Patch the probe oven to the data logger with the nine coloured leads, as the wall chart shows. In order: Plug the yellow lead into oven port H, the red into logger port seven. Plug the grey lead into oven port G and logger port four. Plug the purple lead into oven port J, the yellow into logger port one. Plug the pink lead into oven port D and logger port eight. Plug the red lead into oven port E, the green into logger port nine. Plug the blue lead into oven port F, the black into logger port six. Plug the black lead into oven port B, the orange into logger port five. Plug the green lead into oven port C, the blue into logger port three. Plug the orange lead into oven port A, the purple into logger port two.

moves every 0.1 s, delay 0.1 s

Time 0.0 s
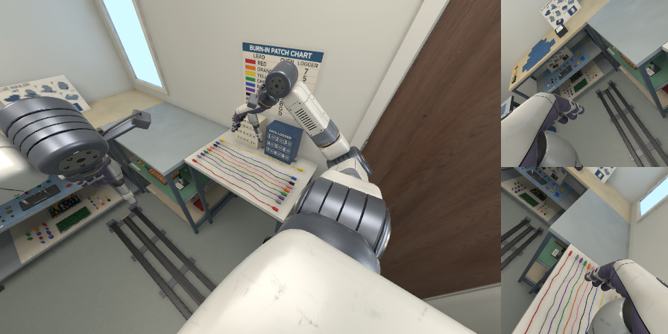C545 R496584377500600499419500559096t515488623i521606624m504606625r487607622l472604602e574589340 L423578309500600500581500441096t515512623i521394624m504394625r487393622l472396602e391540230 E446545

hold
B502500500
B508500500
B516500500
B525500500
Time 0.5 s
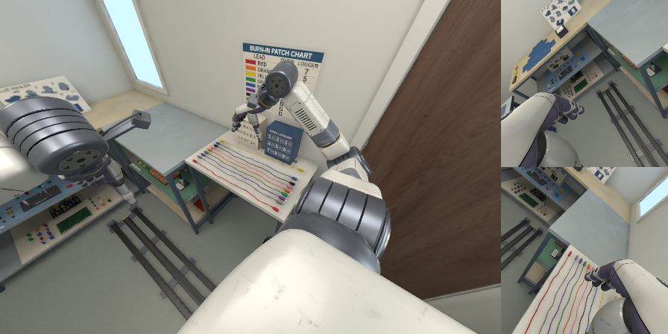C545 R496584377500600500419500559096t515488623i521606624m504606625r487607622l472604602e574589340 L423578310500600500581500441096t515512623i521394624m504394625r487393622l472396602e391540230 E446545

B532500500
B540500500
B547500501
B552500501
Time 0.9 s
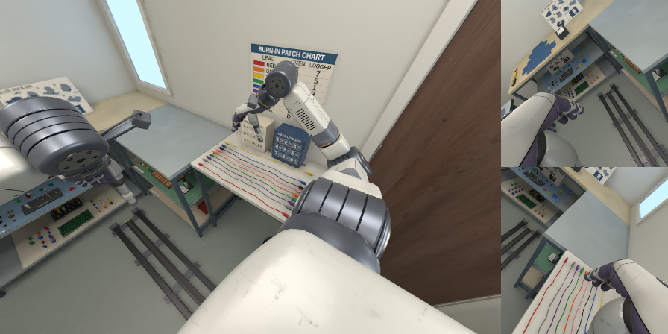C545 R496584377500600499419500559096t515488623i521606624m504606625r487607622l472604602e576589338 L423578309500600500581500441096t515512623i521394624m504394625r487393622l472396602e393540228 E446545

B557500500
B562500500
B567500500
B570500501
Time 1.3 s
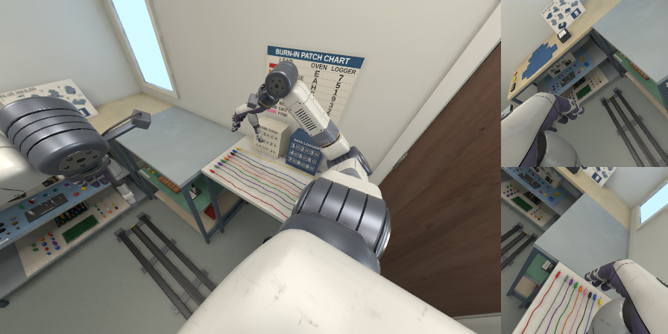C545 R496584377500600500419500559096t515488623i521606624m504606625r487607622l472604602e577589338 L423578310500600500581500441096t515512623i521394624m504394625r487393622l472396602e394540228 E446545

B571500501
B572500500
B573500500
B572500500
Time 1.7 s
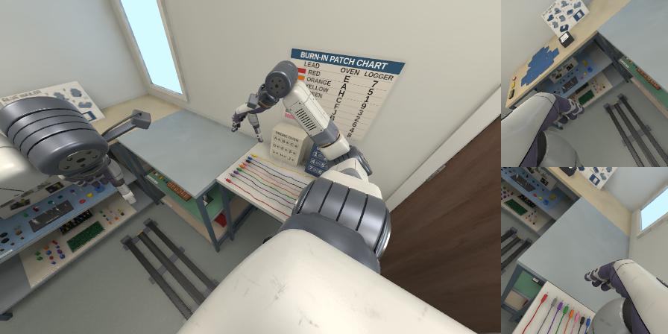C545 R496584377500600499419500559096t515488623i521606624m504606625r487607622l472604602e577589337 L423578309500600500581500441096t515512623i521394624m504394625r487393622l472396602e395540227 E446545

B570500501
B568500501
B565499501
B560499500
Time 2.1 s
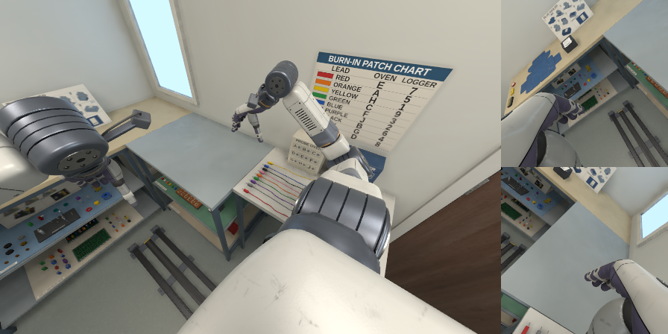C545 R497584377500600499419500559096t515488623i521606624m504606625r487607622l472604602e577589337 L423579309500600500581500441096t515512623i521394624m504394625r487393622l472396602e394540227 E446545

B554500500
B547500500
B542500500
B535500500
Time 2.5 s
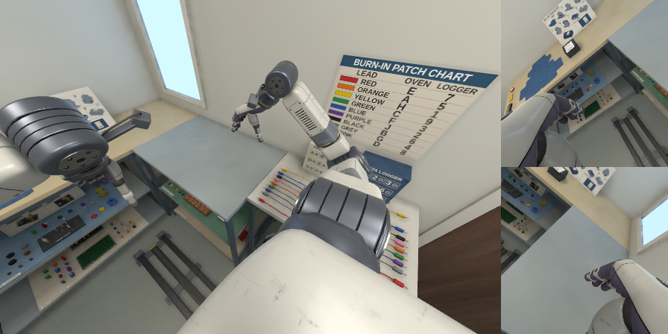C545 R497584376500600499419501559096t515488623i521606624m504606625r487607622l472604602e577589338 L423579309500600500581500441096t515512623i521394624m504394625r487393622l472396602e394540228 E446545

B527500500
B519500500
B511500500
hold
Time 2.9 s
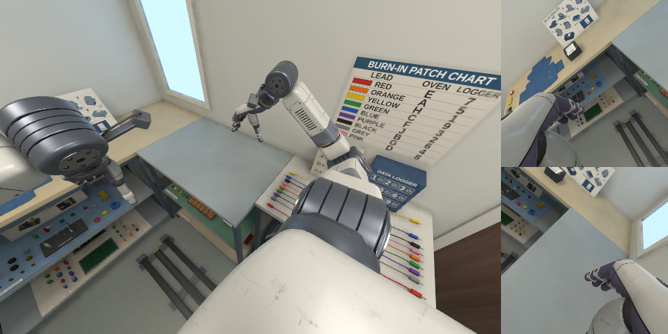C545 R497585376500600499419501559096t515488623i521606624m504606625r487607622l472604602e576589339 L423579309500600500581500441096t515512623i521394624m504394625r487393622l472396602e393540229 E446545

B500500495
B499500488
B500500481
B501500475
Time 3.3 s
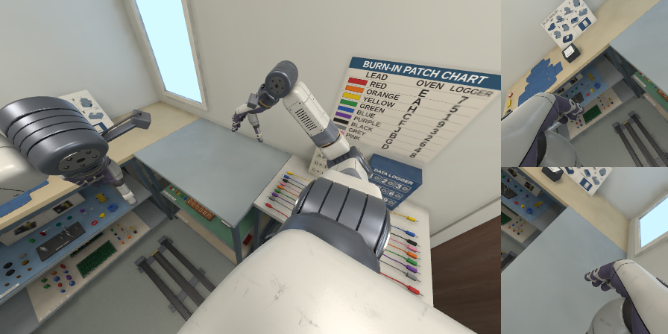C545 R496584377500600500419500559096t515488623i521606624m504606625r487607622l472604602e573589341 L423578310500600500581500441096t515512623i521394624m504394625r487393622l472396602e391540229 E446545

B501500467
B500500461
B500500455
B500500449
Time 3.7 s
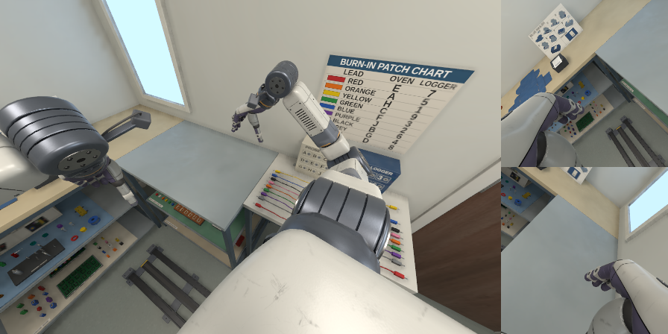C545 R497584377500600499419500559096t515488623i521606624m504606625r487607622l472604602e573589340 L423579309500600500581500441096t515512623i521394624m504394625r487393622l472396602e392540228 E446545

B500500443
B500500438
B500500434
B500500428
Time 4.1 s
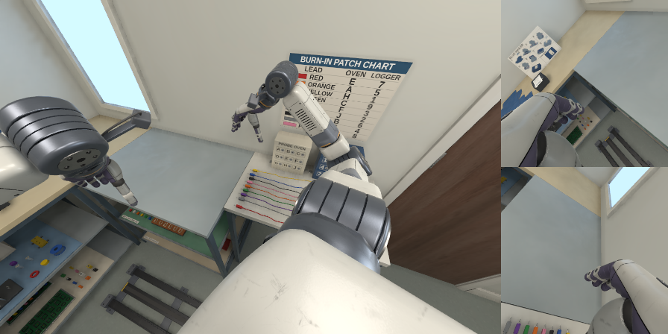C545 R497584377500600499419500559096t515488623i521606624m504606625r487607622l472604602e571589341 L423578309500600500581500441096t515512623i521394624m504394625r487393622l472396602e391540227 E446545

B500500425
B500500422
B500500419
B500500416
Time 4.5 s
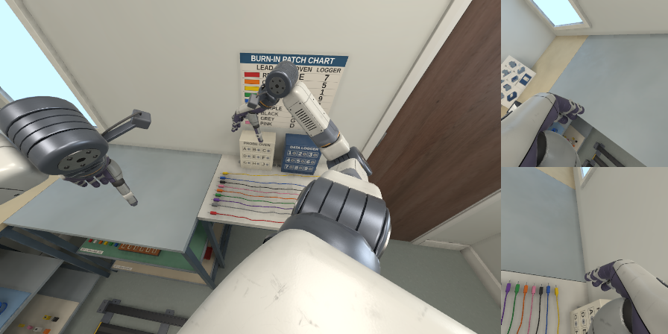C545 R497584377500600499419500559096t515488623i521606624m504606625r487607622l472604602e571589341 L423578309500600500581500441096t515512623i521394624m504394625r487393622l472396602e391540226 E446545

B500500415
B500500414
B500500414
B500500414
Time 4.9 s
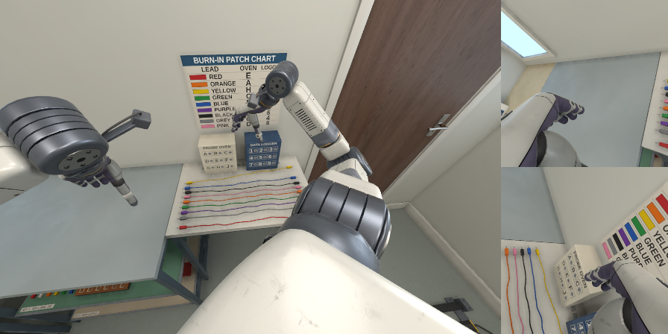C545 R497584377500600499419500559096t515488623i521606624m504606625r487607622l472604602e570589341 L423578309500600500581500441096t515512623i521394624m504394625r487393622l472396602e391540226 E446545

B500500414
B500500415
B500500417
B500500420
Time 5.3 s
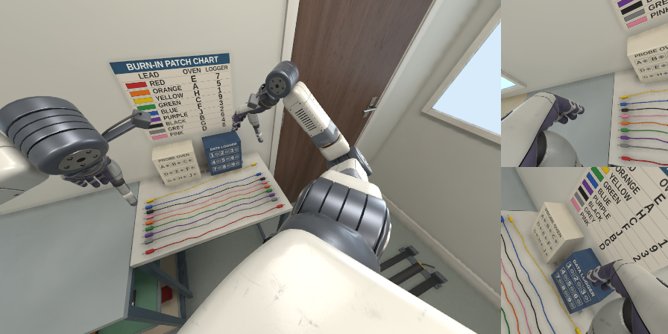C545 R497584377499600499419500559096t515488623i521606624m504606625r487607622l472604602e571589341 L423578309500600500581500441096t515512623i521394624m504394625r487393622l472396602e391540226 E446545

B500500423
B500500427
B500500431
B500500435
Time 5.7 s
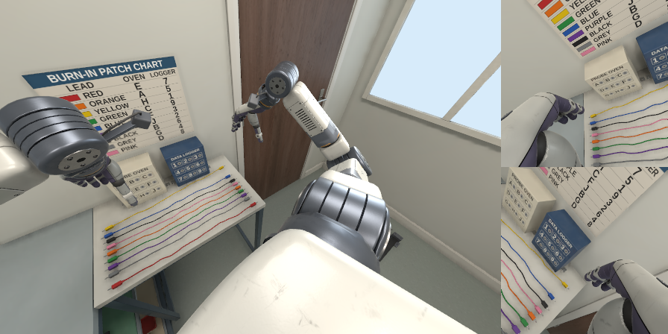C545 R496584377499600499419500559096t515488623i521606624m504606625r487607622l472604602e571589341 L423578309500600500581500441096t515512623i521394624m504394625r487393622l472396602e391540227 E446545

B500500441
B500500446
B500500451
B500500457
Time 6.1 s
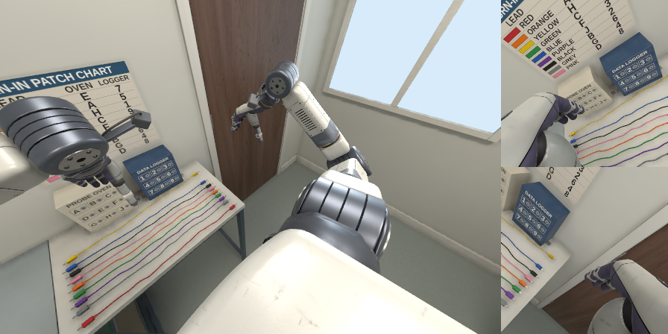C545 R496584377500600499419500559096t515488623i521606624m504606625r487607622l472604602e572589341 L423578309500600500581500441096t515512623i521394624m504394625r487393622l472396602e391540227 E446545

B500500464
B500500470
B500500477
B500500484
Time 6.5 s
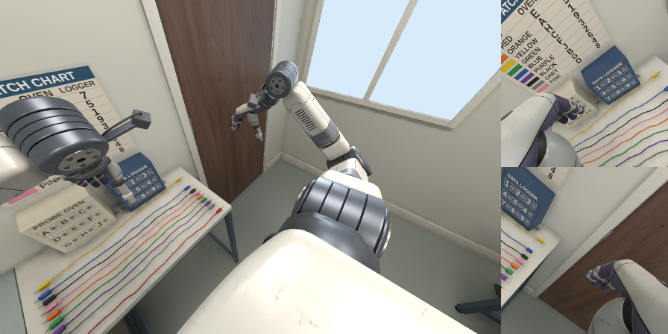C545 R496584377500600499419500559096t515488623i521606624m504606625r487607622l472604602e573589340 L423578309500600500581500441096t515512623i521394624m504394625r487393622l472396602e391540229 E446545

B500500491
hold
hold
hold
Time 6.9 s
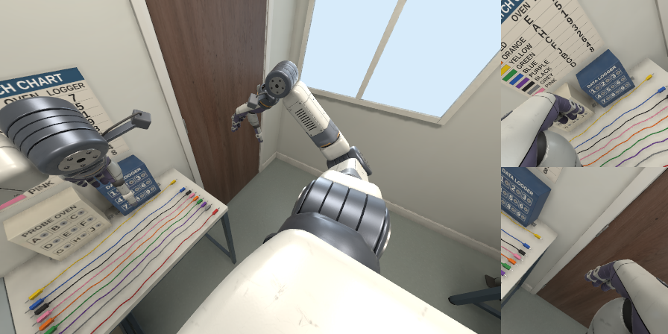C545 R496584377500600499419500559096t515488623i521606624m504606625r487607622l472604602e574589339 L423578309500600500581500441096t515512623i521394624m504394625r487393622l472396602e391540230 E446545

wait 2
E501500
E515497
E542492
E576486
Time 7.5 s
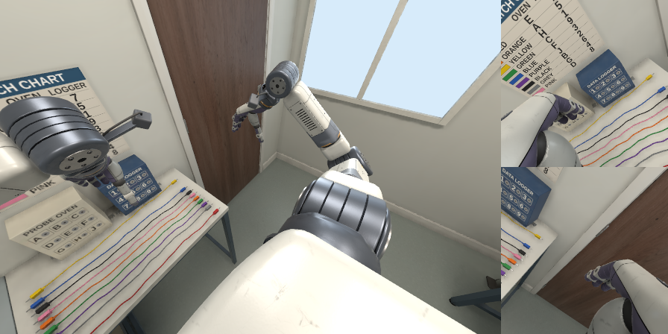C545 R498584377500600499420500560096t515488623i521606624m504606625r487607622l472604602e576589339 L424579310500600500580500440096t515512623i521394624m504394625r487393622l472396602e391540231 E447544

E607480
E629476
E636474
E629475
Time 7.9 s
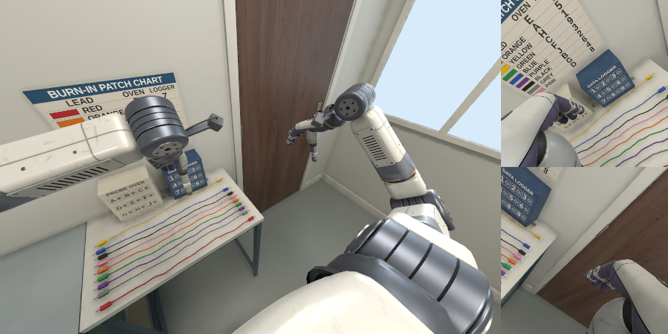C540 R554586366500600499448500586096t515488623i521606624m504606625r487607622l472604602e612591301 L460580332500600500552500414096t515512623i521394624m504394625r487393622l472396602e400542271 E469540

E606480
E572486
hold
hold
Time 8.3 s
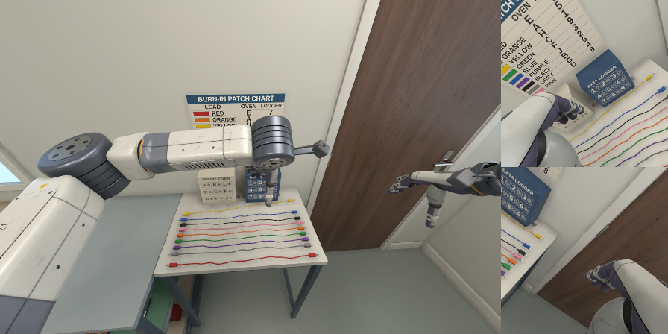C535 R613588323499600500495500600096t515488623i521606624m504606625r487607622l472604602e633593240 L514582338500600500506500400096t515512623i521394624m504394625r487393622l472396602e432544312 E497535

hold
hold
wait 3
Lm500502500
Li498500500m500519499r500511501l500502501
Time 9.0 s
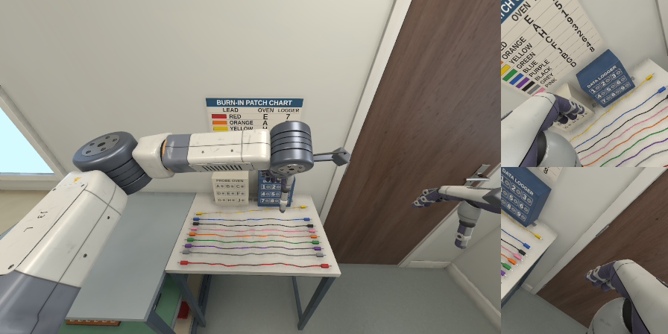C534 R618588317499600500500500600096t515488623i521606624m504606625r487607622l472604602e634593232 L520583337500600500500500400096t515512623i521394624m504394625r487393622l472396602e437544315 E500534

Li496500500m500544485r500542494l502524507
Li495500500m502554462r502563467l506554496
Lm502540457r503550448l507560468
Li498500500m502517470l505537455
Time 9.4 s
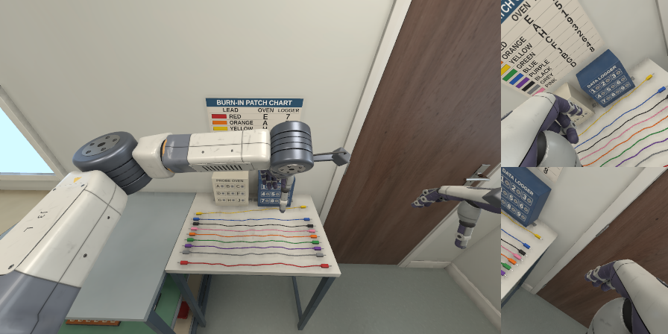C534 R618588317499600500500500600096t515488623i521606624m504606625r487607622l472604602e634593232 L520583337500600500500500400076t515512623i517395624m505448598r488451601l476439605e437544315 E500534

Ll501510465
Lm500501494l500500486
Lm500500495r500499495l500499494
Rm500498500
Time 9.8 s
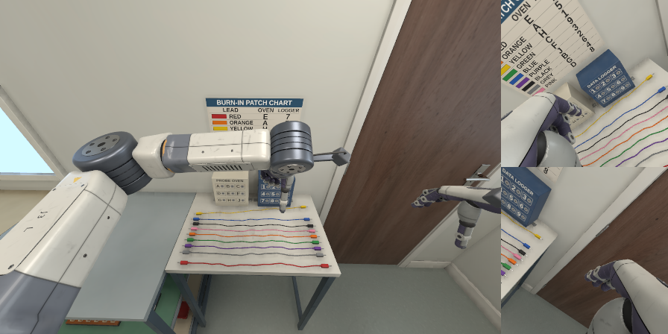C534 R618588317499600500500500600096t515488623i521606624m504606625r487607622l472604602e634593232 L520583337500600500500500400072t515512623i515395624m506457577r490461570l478462562e437544315 E500534

Ri498500500m500481499r500489501l500498501 Lr500500498
Ri496500500m500456485r500458494l502476507 Lr500500499
Ri495500500m502445462r502437467l506446496
Rm502460457r503450448l507440468
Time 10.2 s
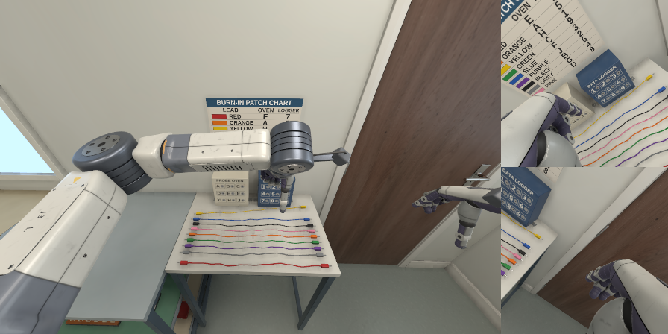C534 R618588317499600500500500600085t515488623i518605624m504571617r487576620l473588608e634593232 L520583337500600500500500400072t515512623i515394624m506457574r490460566l479461560e437544315 E500534

Ri498500500m502483470l505463455
Rl501490465
Rm500499494l500500486
Rt500501500i500499500m500500495r500501495l500501494 Lt500499500i500501500
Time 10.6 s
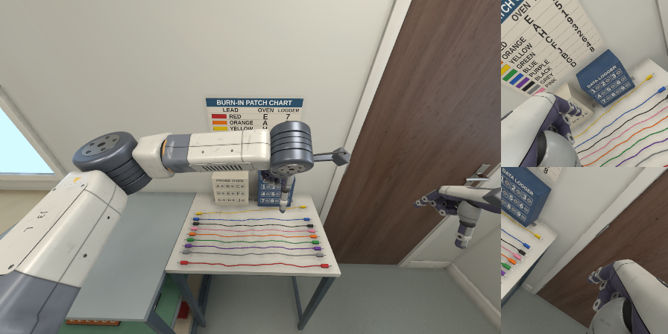C534 R618588317499600500500500600071t515488623i515605624m506543579r490539571l478538564e634593232 L520583337500600500500500400072t515512623i515394624m506457574r490460566l479461560e437544315 E500534

R496499502500500497500t500512501i500489501 L493499503500500503500t500488501i500511501e496490498
R490496504500500493500t500515501i500487501 L482498507500500507500t500488501i500513501e491479495
R484493506500500490500t500515501i500485501 L470495512500500510500t500485501i500515501e484480494
R479491508500500489500t500513500i500486500 L461494515500500511500t500487500i500514500e478487494
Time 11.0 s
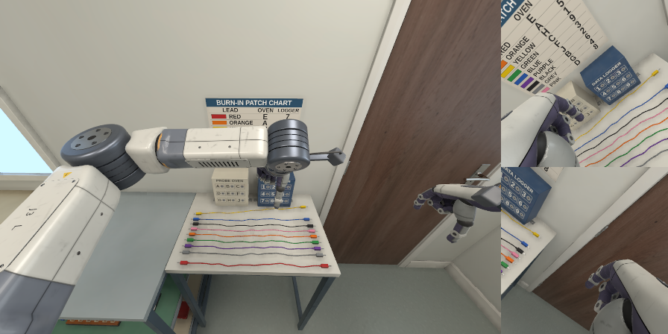C534 R616588318505600500500500600053t515501624i515593625m506543574r490540566l479539560e634591233 L515582339494600500500500400055t515501624i515407625m506457574r490460566l479461560e435541314 E500534

R476490511500500489500t500514500i500487500 L454494518500500511500t500487500i500513500e473493494
R474490512500500489500t500513500i500488500 L449494520500501511500t500487500i500512500e469493492
R473490511500500489500t500511500i500488500 L447493521500501512500t500488500i500512500e467492490
R473490510500500489500t500509500i500488500 L447493521500500511500t500490500i500512500
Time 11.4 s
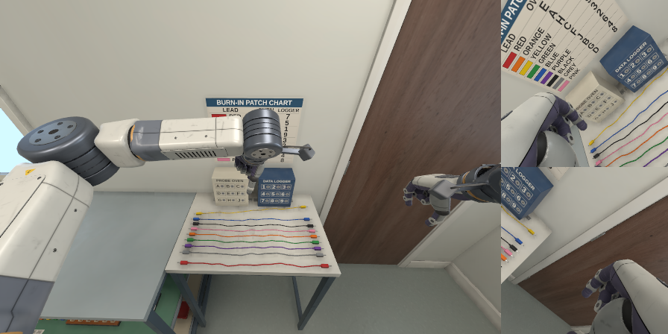C534 R607584322521598499501501600028t515517624i515576625m506543574r490540566l479539560e640573235 L496579346479598500499500400030t515485624i515423625m506457574r490460566l479461560e425536312 E500534

R474489510500500489500t500508500i500488500 L447493520501500511500t500491500i500511500
R474490510500500489500t500509500i500495500 L446493520501500511500t500491500i500504500
R472490511500500490500t500505500i500495500 L446494521500500512500t500491500i500505500
R472491512500500490500t501509498i501490497m500500499r500500499l500500499 L447494522500500512500t500496499i500506499e475495487
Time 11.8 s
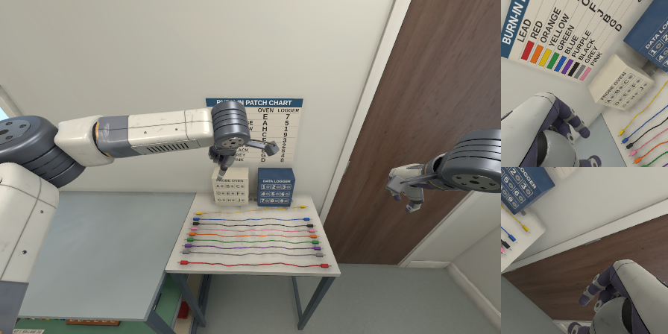C534 R597579326537593499501501600012t515527625i516565625m506543574r490540566l479539560e637532240 L475576354464593501499501400013t515473625i516434625m506457574r490460566l479461560e413535308 E500534

R474491513500500489500t500503500i500498500m500501500r500500499l501500500 L448494522500500512500t501485495i502519494m500500498r500500498l500500498e476494486
R474491512500500489500t501511497i501491497m500500499r500500499l500500499 L448493521501501511500t500494498i500506498m500499500r500500499l500500499e477496486
R475490511500500489500t499498500i499504501m500500501r500500501l500500501 L449493519500500511500t501486496i502510496m500500498r500499498l500500498e479498487
R476490510500500489500t500506498i501494498m500500499r500500499l500500499e467473530 L451494518500500511500t500504501i499495502m500500501r500500501l501500501e482499489
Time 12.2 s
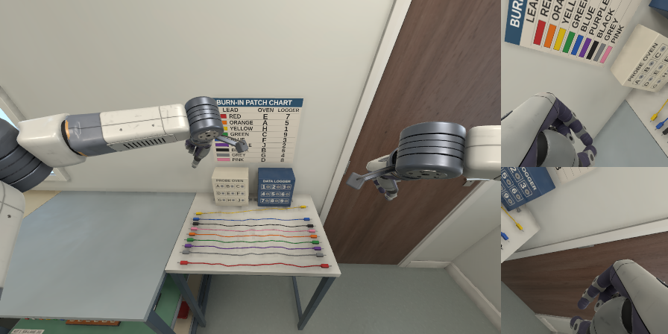C534 R587575331551586499502501600000t516536623i516557624m506544573r490540565l479539559e624510252 L453574363449586501499500400000t516462622i517447622m506456573r490460565l478461558e403533302 E500534

R479492509500500489500t499496502i499506502m500500501r500500501l500500501e473484529 L458496516500500512500t500497499i500504499m500500498r500500499l501500499e487499491
R482495508500500489500e479493528 L466496514501501512500t499509503i498491503m500500502r500500502l500500502
R487496507500500489500e482498527 L475497511501501512500l500500501
R490497505500500489500t500498500e485501525 L481498508501500511500m500500502
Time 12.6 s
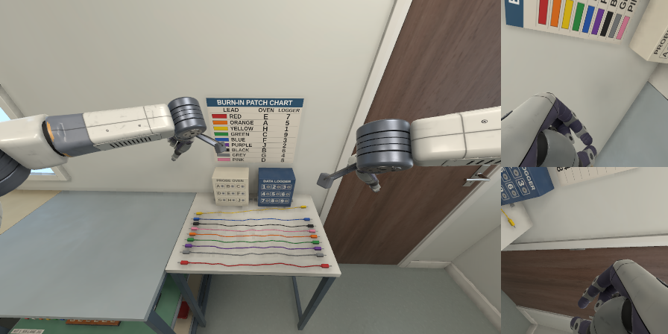C534 R580572334564577498502500600005t515532624i516561625m506543574r490540566l478539560e612502264 L436571369436577501498500400000t515464623i516443624m506456573r490460565l479461559e398533298 E500534

R494498502500500492500e490501517 L488499505500500508500
Re495501508
R499500500
hold
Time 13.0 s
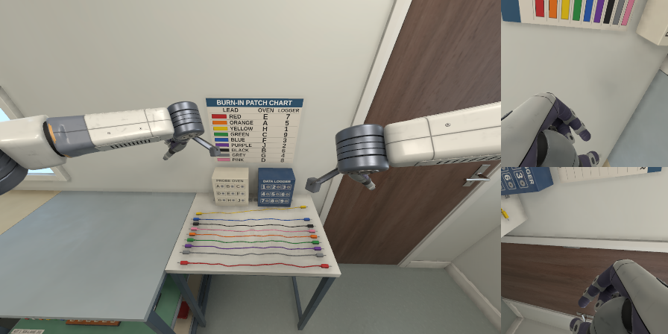C534 R577571335570571498502500600007t515531624i516562625m506544574r490540567l478539560e608503270 L431571371430571501498500400007t515469624i515439625m506456575r490460566l479461559e397532298 E500534

hold
hold
R501499500
R503497499501501500500
R506495499
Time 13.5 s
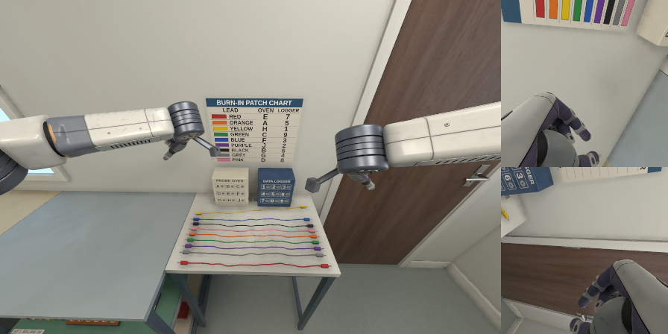C534 R577571335570571498502500600007t515531624i516562625m506544574r490540567l478539560e608503271 L431571371430571501498500400007t515469624i515439625m506456575r490460566l479461559e397532298 E500534

R509493498502502500500
R511491497502503500500 L500500500500500501500
R513490496503504500500e505496486 L500500500
R516488495503504501500e506496482
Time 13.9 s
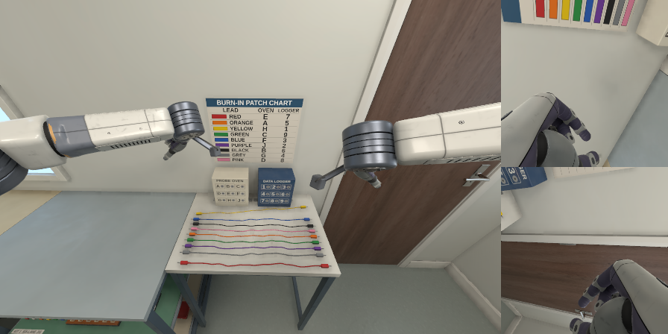C534 R580568334570571498505498600007t515531624i516562625m506544574r490540567l478539560e610503268 L431571371429571501498500400007t515469624i515439625m506456575r490460566l479461559e397532298 E500534

R518486494504505501500e508497480
R520484492504505501500e510499478
R522483490505506501500e511500476
R523483489505506502500e513501473
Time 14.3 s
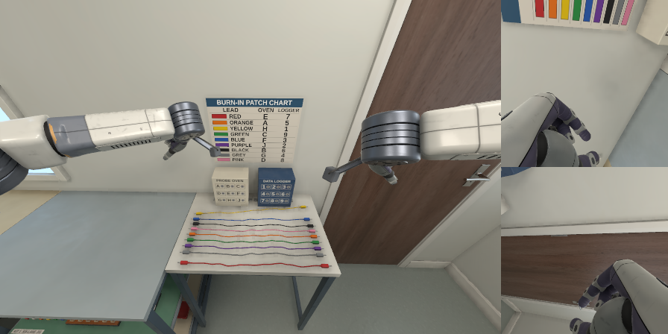C534 R587563332569572497511493599007t515531624i516562625m506544574r490540567l478539560e613501260 L431571371429571501498500400007t515469624i515439625m506456575r490460566l479461559e397532298 E500534

R524484488506507503500e513503472
R524484487506507504500e514505470
R525484485506507504500e515507469
R525486483506507505500e515510469
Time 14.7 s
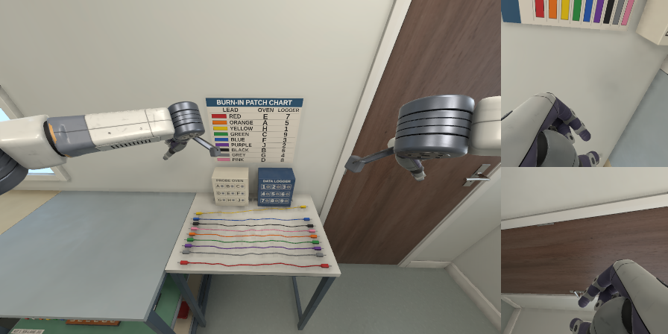C534 R597556327566575497521486597007t515531624i516562625m506544574r490540567l478539560e619503249 L431571371429571501498500400007t515469624i515439625m506456575r490460566l479461559e397532298 E500534

R525488482506507505500e515513469
R524492482505507506500e516517469
R524495482505507507500e516520471
R523500482505507509500e517524472
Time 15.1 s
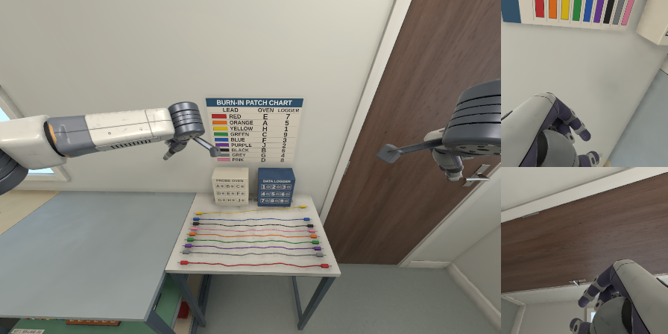C534 R607552320559581498531480593007t515531624i516562625m506544574r490540567l478539560e625508236 L431571371429571501498500400007t515469624i515439625m506456575r490460566l479461559e397532298 E500534

R522505483504506510500e517528475
R521510485503506511500e516532479
R518516487502505511500e515535484
R513520490502504512500e514538489
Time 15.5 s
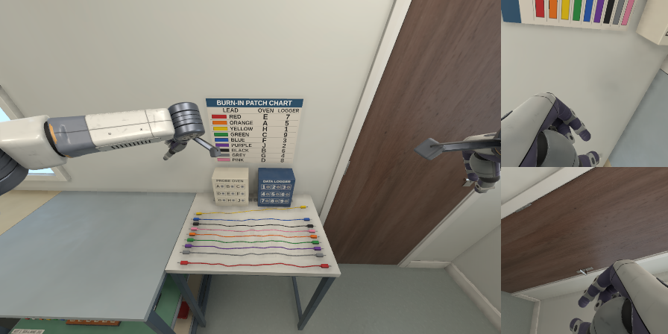C534 R615554313547588498542480589007t515531624i516562625m506544574r490540567l478539560e632520226 L431571371429571501498500400007t515469624i515439625m506456575r490460566l479461559e397532298 E500534

R507523494501503512500e514539495
R502526498500502512500e513540501
R496526502499499512500e511540507
R490526506499497511500e509538512
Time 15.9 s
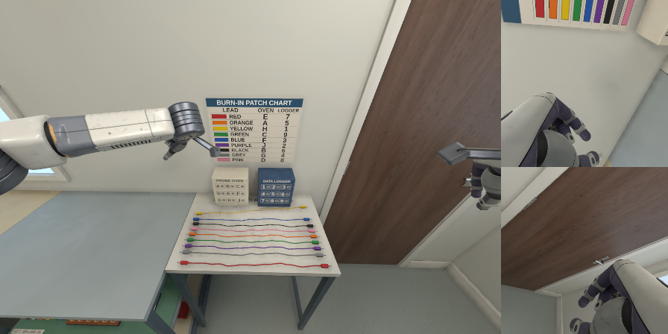C534 R618563310531595498548486586007t515531624i516562625m506544574r490540567l478539560e638536223 L431571371429571501498500400007t515469624i515439625m506456575r490460566l479461559e397532298 E500534

R483523509499496510500e507535519
R478521512499494509500e506533523
R473517514499492508500e503529527
R469514516499491506500e501524531
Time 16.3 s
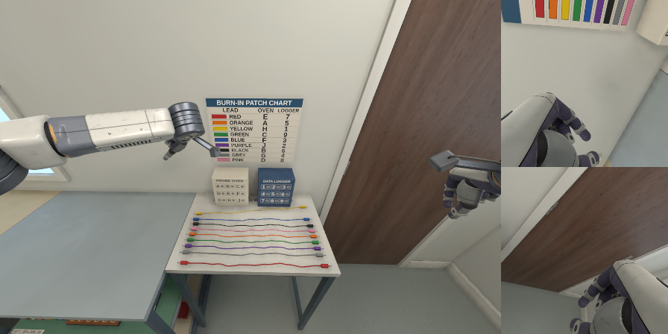C534 R611573314517599498545494589007t515531624i516562625m506544574r490540567l478539560e641550229 L431571371429570501498500400007t515469624i515439625m506456575r490460566l479461559e397532298 E500534

R466511516498490504500e499519535 Le500499499
R464508516498489503500e497514537
R462504517499488501500e495508540
R461504516498488499500e493501540 Le500500500
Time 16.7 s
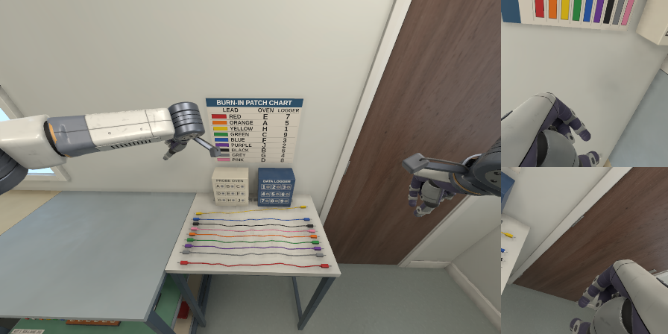C534 R599577320511599498533499594007t515531624i516562625m506544574r490540567l478539560e641558242 L431571371429570501498500400007t515469624i515439625m506456575r490460566l479461559e397532298 E500534

R464503514498489496500e491495537 Le500501500
R465502512498489495500e489490537 Le500502500
R467501510497490493500e487486536
R470501508497491491500e487483534
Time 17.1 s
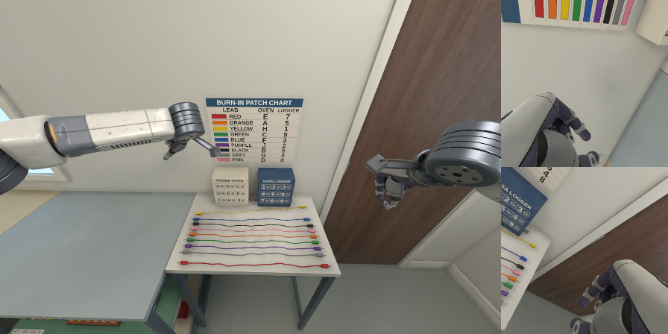C534 R584579326516599497517500598007t515531624i516562625m506544574r490540567l478539560e637557258 L431571370429570501498500400007t515469624i515439625m506456575r490460566l479461559e397532298 E500534

R474501507497492490500e485478531
R478500506498493489500e485475526
R482499505499494488500e485475523
R486498504499495487500e485474520
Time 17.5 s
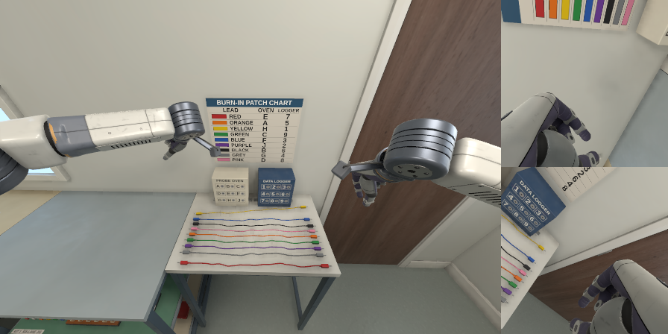C534 R574579329529596495506503600007t515531624i516562625m506544574r490540567l478539560e631549270 L431571371429570501498500400007t515469624i515439625m506456575r490460566l479461559e397532298 E500534

R490497504499496487500e484473517
R494496503500497487500e484472513
R496495503500498488500e487473509
R499494502501499488500e486474507
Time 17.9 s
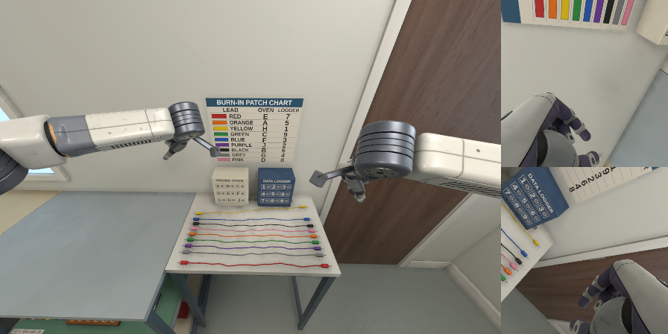C534 R570577330546588497501503600007t515531624i516562625m506544574r490540567l478539560e625538278 L431571371429570501498500400007t515469624i515439625m506456575r490460566l479461559e397532298 E500534

R501493502501500489500e487476505
R502493502501500489500e487477504
R503493502501500490500e488479502
R503494501501500491500e490482501
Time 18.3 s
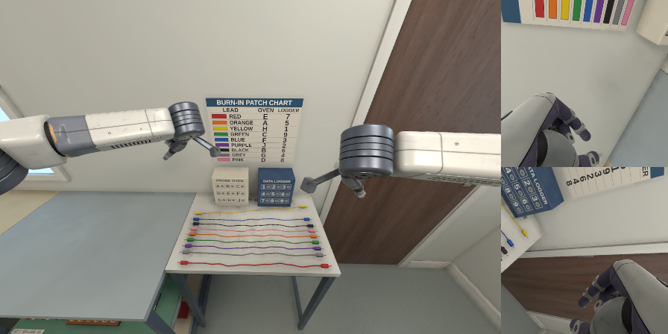C534 R570575331560580498501502600007t515531624i516562625m506544574r490540567l478539560e620528280 L431571371429570501498500400007t515469624i515439625m506456575r490460566l479461559e397532298 E500534

R503494501501501493500e491485501
R503495501501501494500e493487500
R503496501501501495500e494488499
R503497500
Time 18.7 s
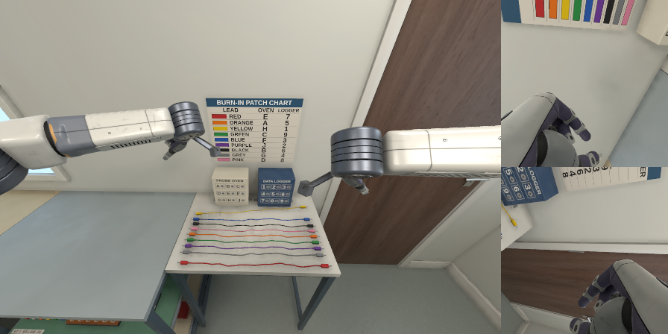C534 R572572332568573499502501600007t515531624i516562625m506544574r490540567l478539560e616522280 L431571371429570501498500400007t515469624i515439625m506456575r490460566l479461559e397532298 E500534

R502498500500500498500
R501499500
hold
hold
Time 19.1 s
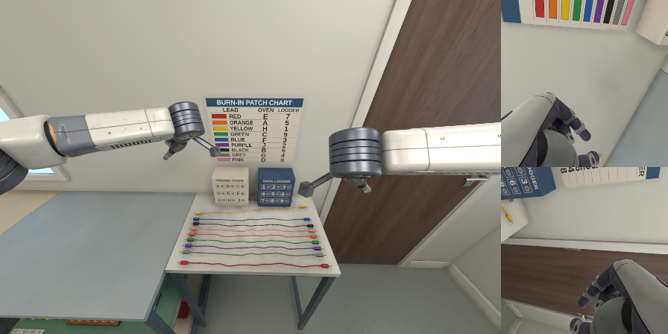C534 R573571332571571499502500600007t515531624i516562625m506544574r490540567l478539560e615520280 L431571371429570501498500400007t515469624i515439625m506456575r490460566l479461559e397532298 E500534

hold
R500503500 L500503500
R500507500e499506500 L500507500e499507500
R500512500e499511500 L500512500e499513500
R500516500e499516499 L500516500e500517499
